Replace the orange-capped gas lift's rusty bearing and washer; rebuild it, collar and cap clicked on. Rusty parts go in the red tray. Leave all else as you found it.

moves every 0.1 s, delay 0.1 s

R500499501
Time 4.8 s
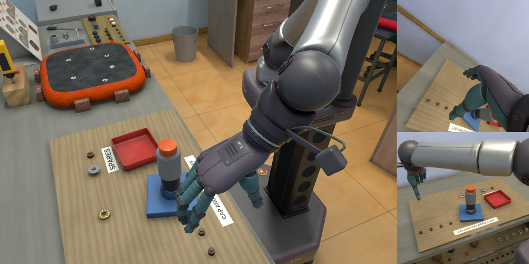C541 R507611323500600500406500467096t515488623i521606624m504606625r487607622l472604602e572548414

Rm500498500
Ri498500500m500481499r500489501l500498501
Ri496500500m500456485r500458494l502476507
Ri495500500m502444462r502436467l506446496
R501499502m502458456r503449447l507439468
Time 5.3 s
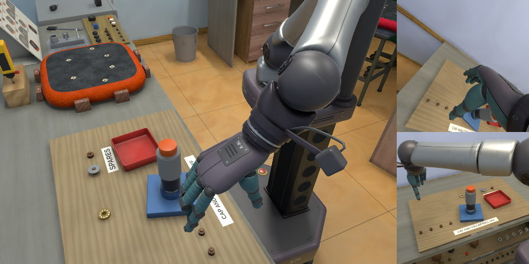C541 R507611323500600500406500467080t515488623i517606624m504562610r488563614l474578609e572548414

Ri498500500m502482468r502476456l504462454
Rl502488463
Rm500499494l500500483
Rt500501500i500499500m500500496r500501495l501500494
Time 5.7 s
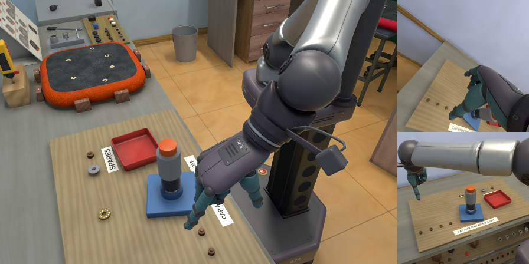C541 R507611323500600500406500467072t515488623i516605624m506544578r490539570l479539562e572548414

R497499505t500511501i500489501
R491498511499500501500t500514501i500488501m500500498
R480497521499499501500t500515501i500485501r500500499
R469495531499498501500t500513500i500486500
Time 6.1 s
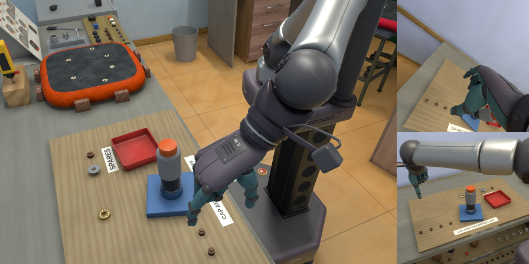C541 R505611325499600500406499466051t515501624i516592625m506544574r490540566l479539559e571547416

R460494539499497501500t500503500i500497500
R455494545500496502500t500514500i500487500m500500498r500500498l500500499
R454494547500496502500t500505500i500497500m501500500r500500499l500501500
R453494548500496501500t500514499i500485499m500500499r500500499l500500499
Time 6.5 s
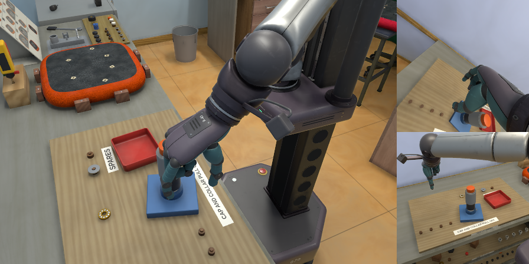C541 R490609339498600499407498463033t515513625i516579626m506544573r490540565l479539559e566540424

R453494548500496500500t500499500i500501500m500500501r500500501l500500501
R453494547500496500500i500503500
R458494542
R465495535
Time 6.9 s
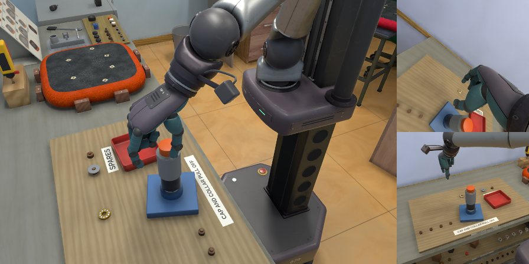C541 R475608354498600499409498458033t515513625i516580625m506544574r490540566l478539560e559536432

R477497524500499500500
R488498514
hold
hold
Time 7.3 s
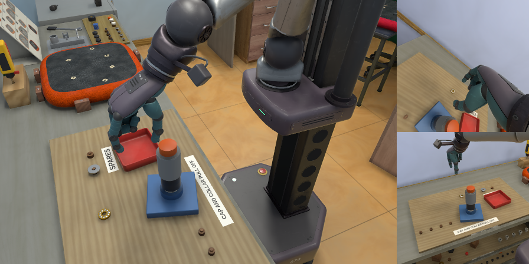C541 R469607360498600499409498458034t515513625i516581625m506544574r490540566l478539560e556535434

hold
hold
hold
R501498502
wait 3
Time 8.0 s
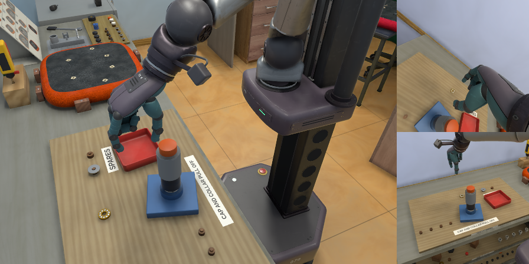C541 R469607360498600499409498458034t515513625i516581625m506544574r490540566l478539560e556535435

R501499503
R505502509
R509505517499499500500
R517510529499497500500
R522515540500495500500
R526519546500493500500
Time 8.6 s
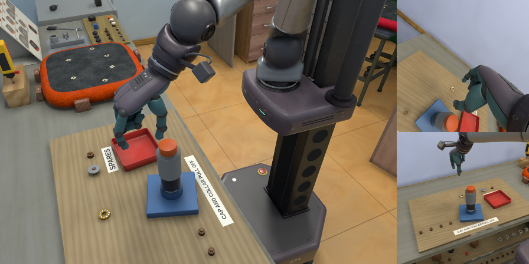C541 R472609366498600498410497456034t515513625i516581625m506544574r490540566l478539560e559532442

R526521546500493500500
R520521534500495500500
R513520521500497500500
R505514509
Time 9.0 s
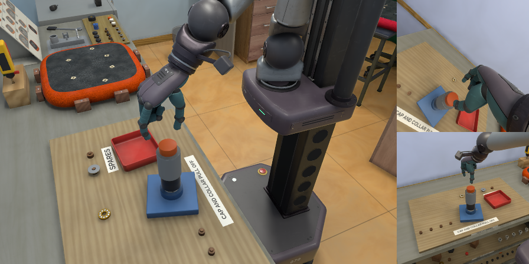C541 R480616379498600498414497450034t515513625i516581625m506544574r490540566l478539560e560529454

R502507504
hold
hold
hold
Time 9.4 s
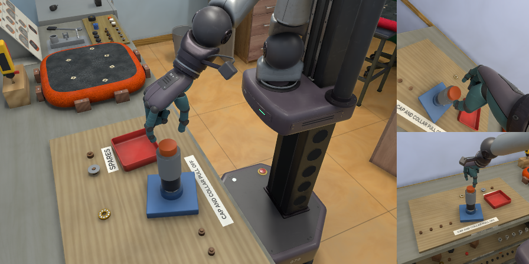C541 R481619381498600498414497449034t515513625i516581625m506544574r490540566l478539560e560529454

R500505501
R500511501
R500519502
R499523502
R500522502
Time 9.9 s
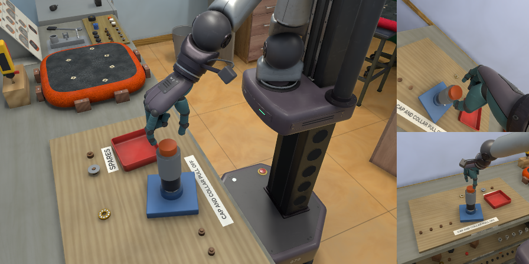C541 R481623381498600498414497449034t515513625i516581625m506544574r490540566l478539560e560529451

R500518501t500505500i500495500
R500510501
R500506502t500505500
Rt500504500i500495500
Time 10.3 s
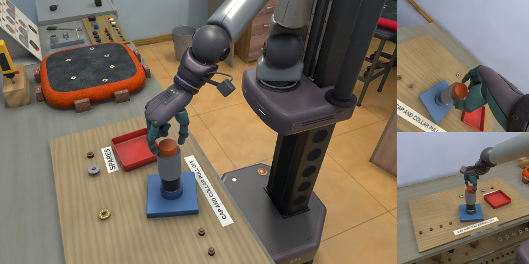C541 R480629381498600499414498449028t515517625i516577625m506544574r490540566l478539560e559530448

R501500501t500504500
Rt500504500i500495500
Rt500504500i499500500
Rt500501500
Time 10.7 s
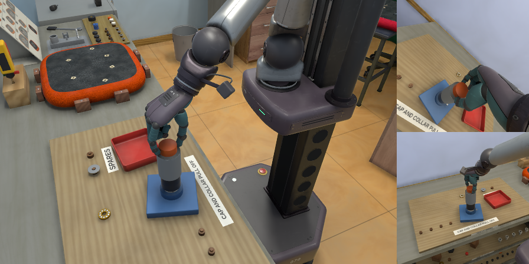C541 R480629381498600498414497449021t515522624i515573625m506544573r490540566l478539559e559530448

Rt501514497i502485497m500500499r500500499l500500499
Rt502529491i504470491m500500497r500500497l501500497
Rt504539484i506460483
Rm500500497r500500497l501501497
Rt503539484i506460483m500500497r500500497l501501497
Rm500500497
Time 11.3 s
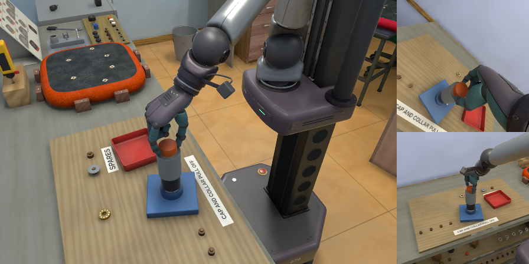C541 R480629381498600498414497450019t516524624i515572625m506544570r490540562l479540556e559530448

Rm500500497r500500497l500500498
R500497501
R500494501m500500497r500501497l500500498
R500492501
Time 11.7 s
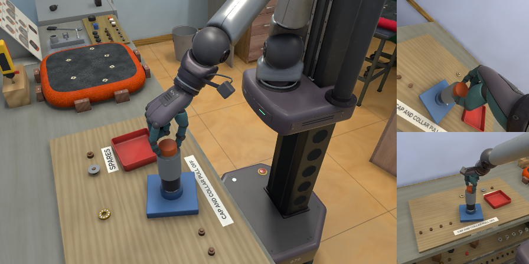C541 R480629381498600499414498450019t516524624i515572625m506544567r490540559l479540554e559530448

Rm500500497r500501498l500501498
hold
Rm500501498r500501498
hold
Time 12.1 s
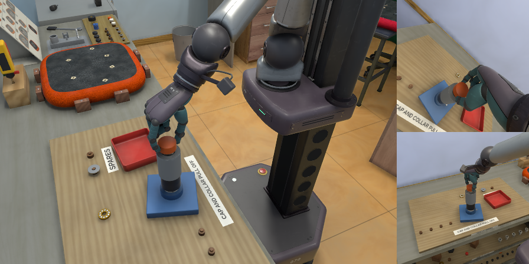C541 R480627381498600498414497449019t513524624i516572625m506544564r490541557l478541552e559530449

hold
Rt507538484r499501499l500501499
R501498502t507536486i505463485
R501492501t506530490i504468489
R500485500t504527492i503472491r500501500
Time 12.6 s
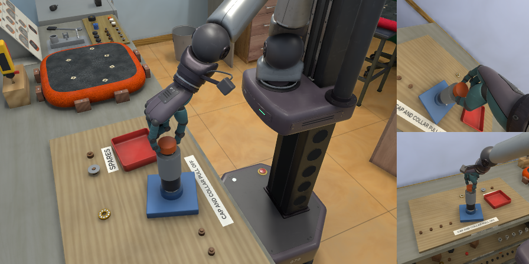C541 R480627381498600498414497449020t515523624i516572625m506545563r490543556l478542551e559530450

R496480494t502524493i502475493
R490481487t503522494i500477493e500502491
R482494474500502500500t503521494i503478494
R474510463500504500500t503520495i503479495
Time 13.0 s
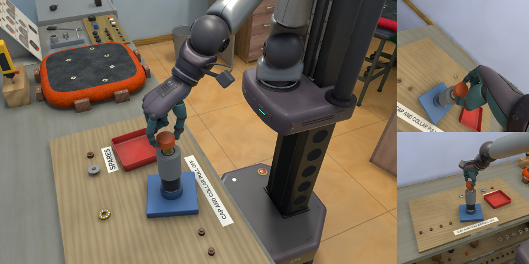C541 R478621378498600498414497450020t515523624i515572625m506545563r490543556l478542551e559530447

R469524454500505500500t502519495i502480495
R466532452500505500500
R467538454500505500500t501519495i503481495
R470544458499506501500t501518496
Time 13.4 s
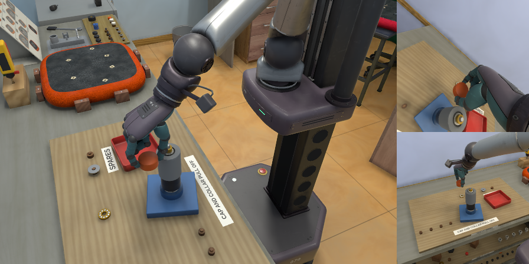C541 R468629363498600499411498454021t516523624i514572625m506545563r490543556l478542551e552539426

R475549464499506501500
R480553470499506501500i502482496
R484556478499505500500
R489558484499504500500
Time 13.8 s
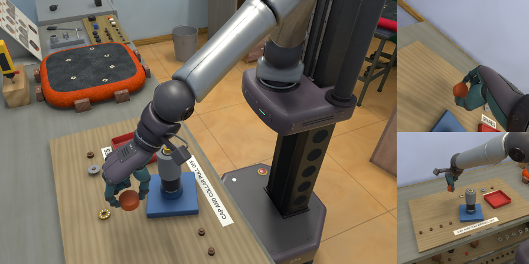C541 R460646351498600500408498460021t515522624i515572625m506545563r490543556l478542551e546553410

R493557491
R497553496
R499541499
R500529501t501514497i502486497
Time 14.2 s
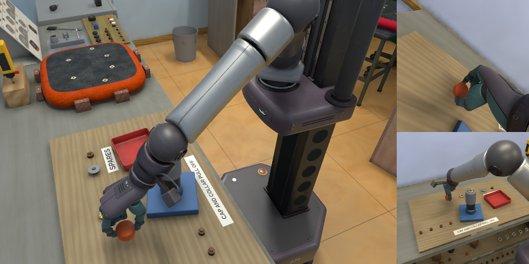C541 R457665347498600499407498463021t515522624i514572625m506545563r490543556l478542551e542563401

R501516501t500505499i501495499
R501508501t500499500i500501500
Rt500497500i500503500
Rt500495500i500505500
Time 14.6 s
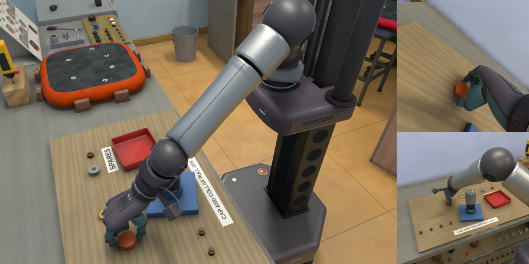C541 R457671347498600499407498463023t515521624i515573625m506545563r490543556l478542551e541566400

Rt500490500i500510500m500499505r500498503l500498504
Rt500489500i500507500m500498507l500499503
Rt500489500i501503500m500498508r500498507l501498506
Rm500500506r500500504l501500503
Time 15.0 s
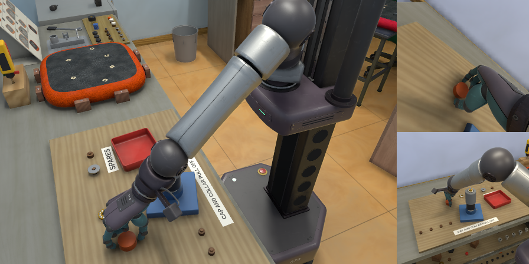C541 R457671347498600499407498463034t515513624i514582625m506543569r490541559l478541554e541566400

Rt500495500m500501504r500500503l500500503
Rr500500502l500500502
R501496501t500490499i500507500r500500502
R501489501t500490499m500500501r500500502
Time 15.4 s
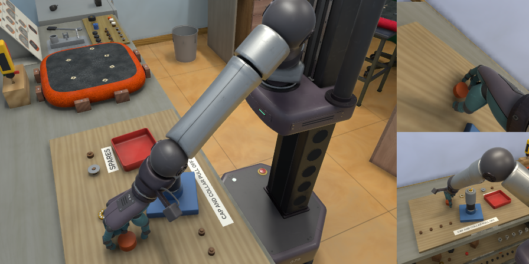C541 R457671347498600499407498463039t515509624i515582625m506544573r490541563l478540558e541566400

R501476502t500494500r500500502l501500501
R501461503t500502501
R502449505500499501500t500505501r500499501
R505440508500498500500l500499501
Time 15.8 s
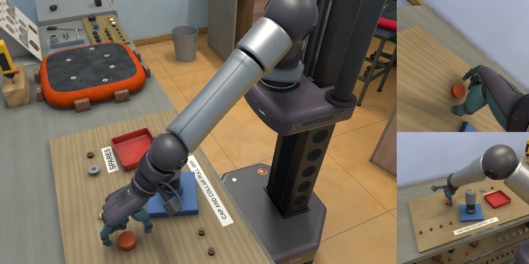C541 R457663347498600499407498463049t515502624i515588625m506543574r490541565l479540559e543560404

R509438513500496500500
R513438520500495500500
R518442526500495500500
R522445532500495500500
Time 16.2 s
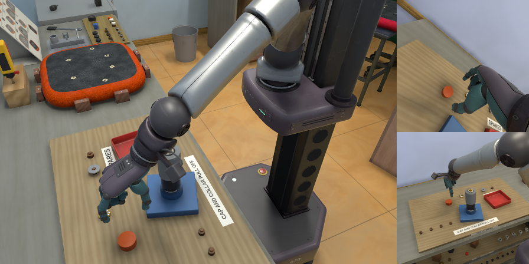C541 R461640353498600498409497458046t515505625i515588625m506543574r490540566l478539560e548547416

R526451537500495500500
R529456542500495500500
R530462545501495500500
R532466547501495500500
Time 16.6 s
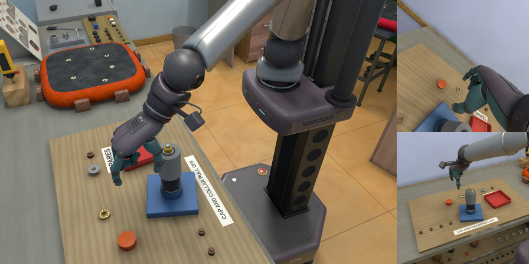C541 R469626364497600498411497454046t515505625i515588625m506543574r490540566l478539560e555535434

R530475544501496499500
R527487539500497499500
R520500529
R512511518
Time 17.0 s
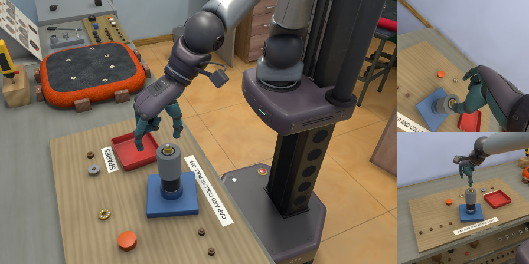C541 R478619378498600498414497450046t515505625i515588625m506543574r490540566l478539560e560529451

R506513509
R502510504
hold
hold
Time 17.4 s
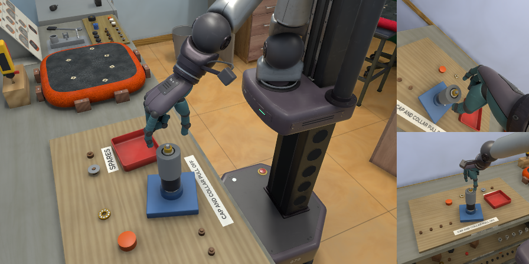C541 R481623381498600498414497449046t515505625i515588625m506543574r490540566l478539560e560529452

hold
hold
R500506501
R500513501
R499523501
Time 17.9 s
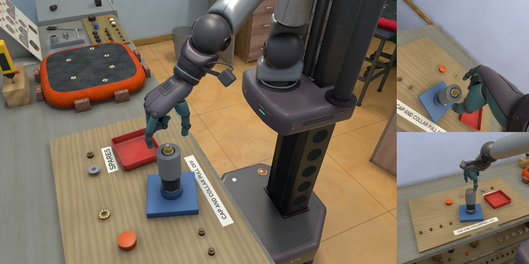C541 R481624381498600499414498449046t515505625i515588625m506543574r490540566l478539560e560529451

R499527501
R500526501
R500521501t500503500i500495500
R501513501
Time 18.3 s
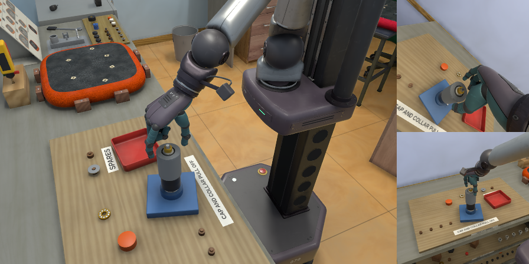C541 R480632381498600499414498449046t515505625i515588625m506543574r490540566l478539560e559531445

Rt500503500i500495500
Rt500503500i500495500
Rt500503500i500495500
Rt500503500i500495500
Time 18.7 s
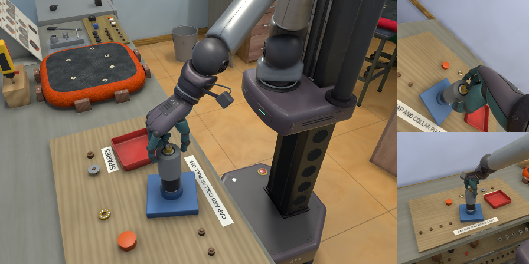C541 R480635381498600498414497449039t515509625i515581625m506543574r490540566l478539560e558531444

R500500501t500503500i500495500
Rt500503500i500501500
Rt500499500i500499500
Rt500505499i500493499m500500499l501500499
Rt501512499i501486498m500500497r500500497l501500497
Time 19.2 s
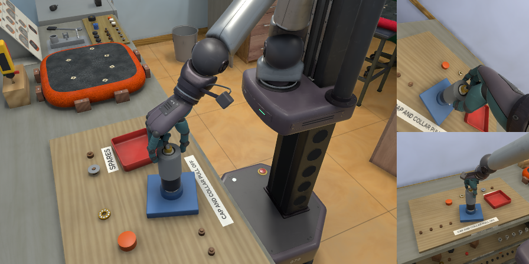C541 R480635381498600498414498449035t515511625i515579625m506543574r490540566l479539559e558531444

Rt501518498i502482497
Rm500500497r500500497
R501495501t501519498i502482497m500500497r500500497l501501497
R500488501i501482497m500500497
